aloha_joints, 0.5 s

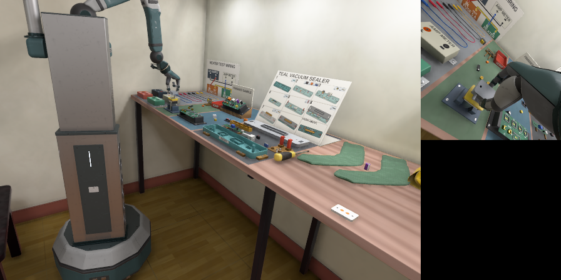R joints 71 53 122 -32 -1, 231 -445 127, -1 -1 -100, 34 -94 1, 20, tips 15 21 124, 15 68 126, 7 44 66. Torso joints 936. Base. Camera -1377 -273 428, 90 -24 -36, -24 -97 6
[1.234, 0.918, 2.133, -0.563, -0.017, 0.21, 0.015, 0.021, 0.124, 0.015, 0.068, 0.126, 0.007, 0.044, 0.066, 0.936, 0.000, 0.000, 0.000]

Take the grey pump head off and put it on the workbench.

[1.130, 0.961, 2.092, -0.758, -0.008, 0.06, 0.016, 0.033, 0.122, 0.016, 0.057, 0.123, 0.007, 0.044, 0.063, 0.936, 0.000, 0.000, 0.000]
